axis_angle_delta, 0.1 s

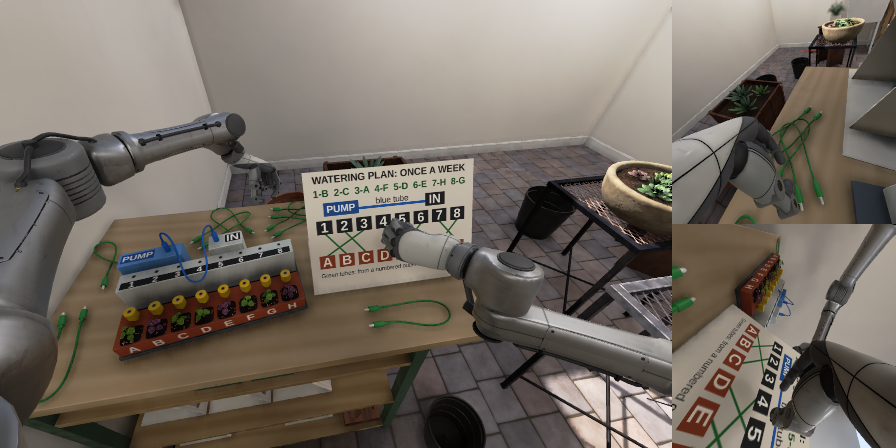R 590 -49 179, 90 24 -36, -19 97 16, 14, tips 15 29 134, 17 72 135, 7 47 80, -11 44 71. L 747 321 106, -35 -19 -92, -85 47 23, 12, tips 16 -31 122, 18 -71 124, 7 -47 80, -11 -44 72. Base. Head 10 42. Camera 139 15 599, 73 12 -67, 17 -99 0

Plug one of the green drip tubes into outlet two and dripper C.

right position: 0.0 0.0 0.0; rotation: 0.58 -0.15 -0.80 0.1; gripper: 1.4; thumb: 0.0 0.0 0.0; index: 0.0 0.0 0.0; middle: -0.1 0.0 0.0; ring: 0.0 0.0 0.0
left position: -1.8 5.0 -2.4; rotation: -0.94 -0.31 0.15 9.8; gripper: 1.2; thumb: 0.0 0.0 0.0; index: 0.0 0.0 0.0; middle: 0.0 0.0 0.0; ring: 0.0 0.0 -0.1
base: 0.0 0.0 0.0
